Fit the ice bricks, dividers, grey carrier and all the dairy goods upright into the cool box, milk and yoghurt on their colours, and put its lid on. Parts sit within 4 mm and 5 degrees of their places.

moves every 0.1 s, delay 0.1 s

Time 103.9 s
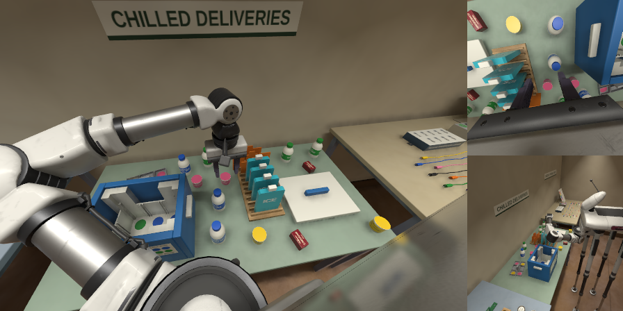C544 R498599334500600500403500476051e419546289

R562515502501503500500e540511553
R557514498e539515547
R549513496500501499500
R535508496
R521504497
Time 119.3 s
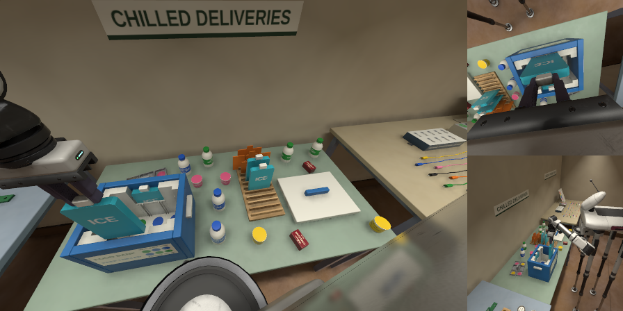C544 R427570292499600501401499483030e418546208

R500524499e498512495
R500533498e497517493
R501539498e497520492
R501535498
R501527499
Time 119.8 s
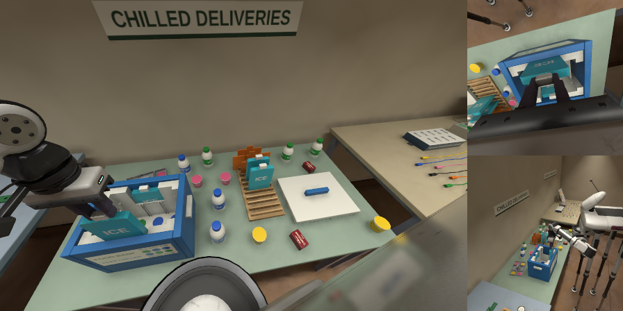C544 R427585291499600501401499483030e417553204

R501521499
R500519499
R500524499
R500532500
R500539500e498516498
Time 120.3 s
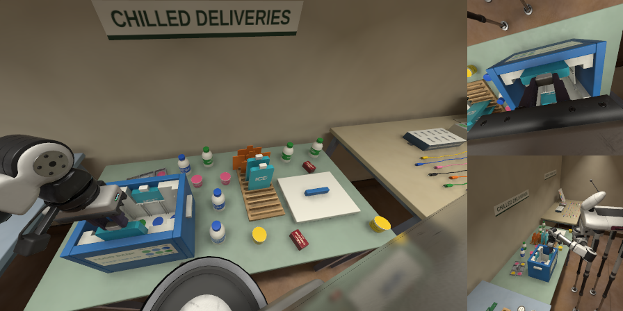C544 R427598291499600501401499483030e416560203

R500541499
R501531499
R501520499
R500510499
R499504499499500500513
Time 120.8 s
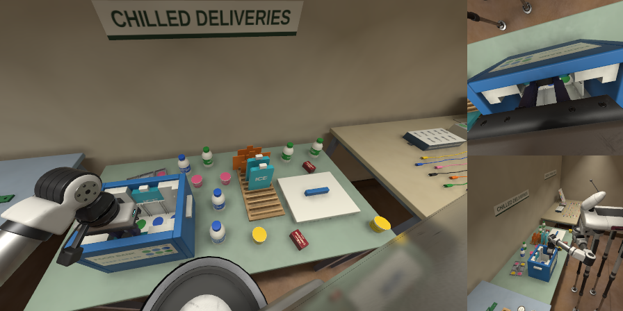C544 R427616291499600501401499483030e415569201

hold
R500500499
hold
hold
hold
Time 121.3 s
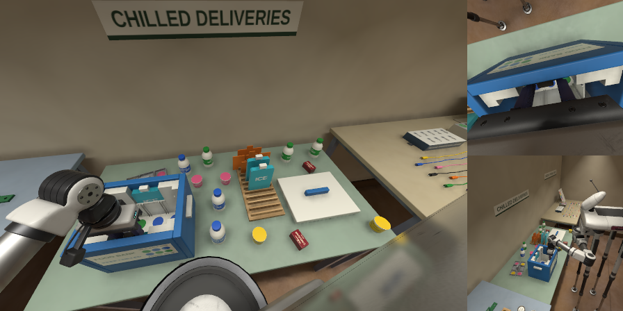C544 R427617291499600501401499483043e415569202

R500499500500500500500
hold
hold
hold
hold
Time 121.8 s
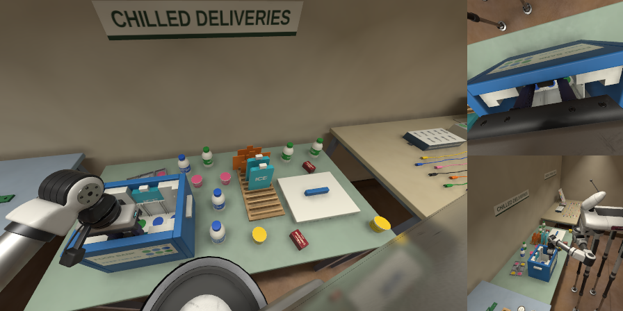C544 R427617291499600500401499483043e415569202

hold
hold
R500490500
R500479500500500500507
R501472502
R504471506
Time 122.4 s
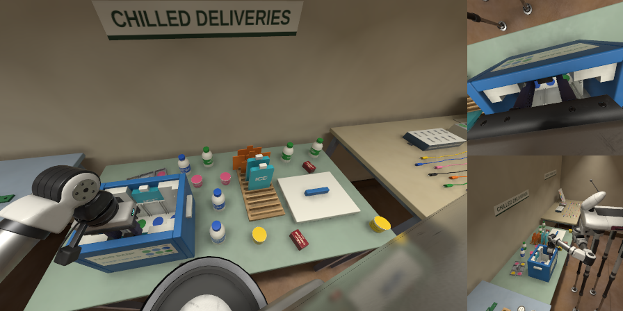C544 R427613291499600501401499483043e415567202

R514477519
R525486532
R535495542e484477554
R541500548
R546502549
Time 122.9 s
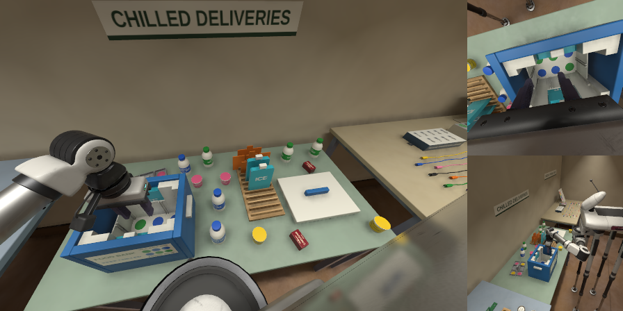C544 R437603303499600500401499483050e410557218

R548503547500499500500
R550503545
R552503543e508483570
R554504541e512492571
R556504539501499499500e514506572
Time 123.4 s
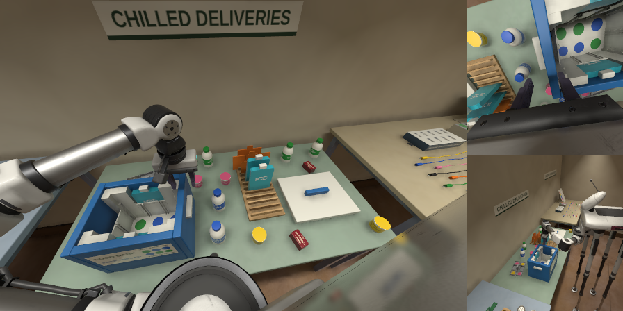C544 R463604328499600500402499483050e408547256

R557505537e520507570
R558505534
R559505531
R560505529
R561505527501499500500
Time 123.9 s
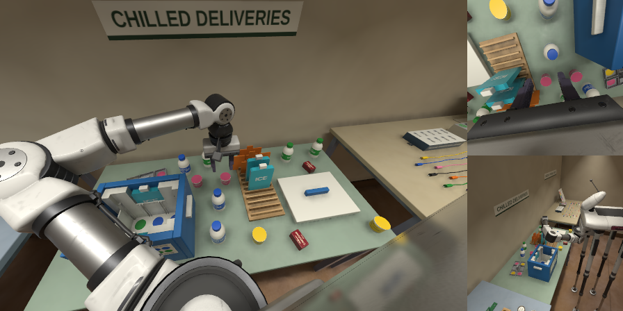C544 R493606346500600500402500482050e421547292

R562506524
R559507520
R551508516
R535509510
R520509505
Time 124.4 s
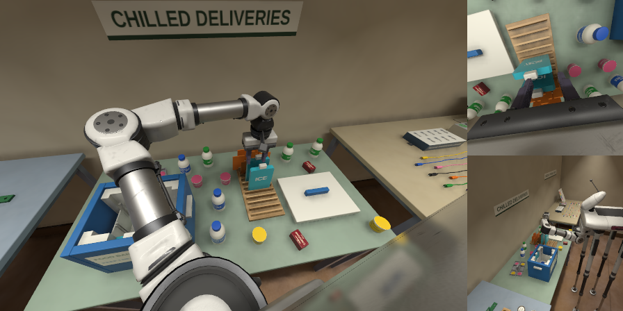C544 R524609358500600500402500481050e444547316

R508506503
R503502502
hold
R500500500
hold
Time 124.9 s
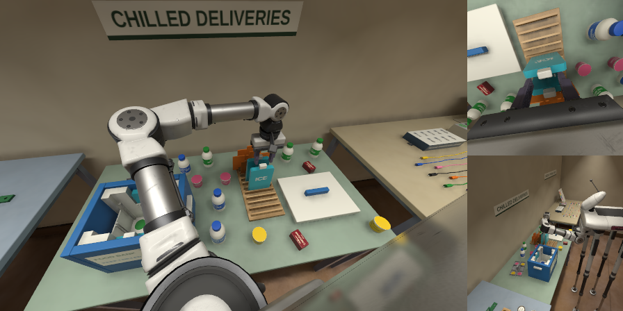C544 R530612360500600500402500481050e448549320

hold
R500507499
R501513499500501500500
R501515499
R500512499499501500471
R500508499500500500500
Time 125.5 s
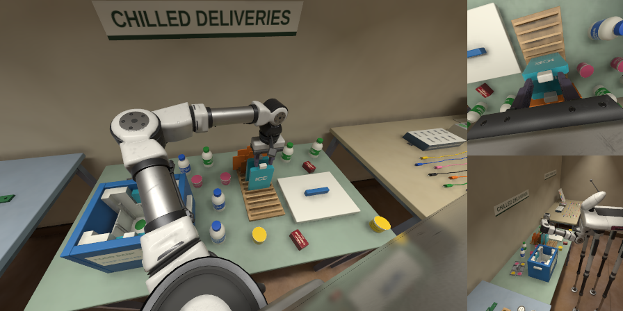C544 R530616359500600500402500482050e448551321

R500503500
hold
hold
R500500500
hold
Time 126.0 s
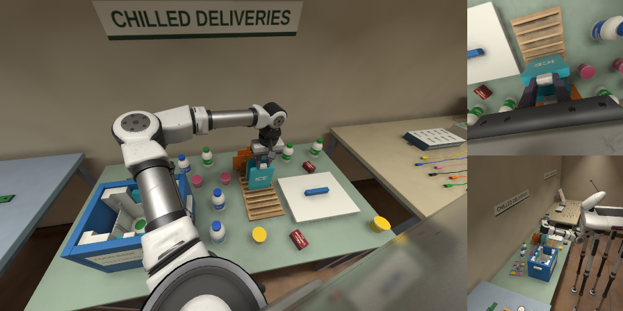C544 R530618359500600500402500482030e448552321

hold
hold
R500491500
R499481500
R495470498
R489464494500499500500e490490490
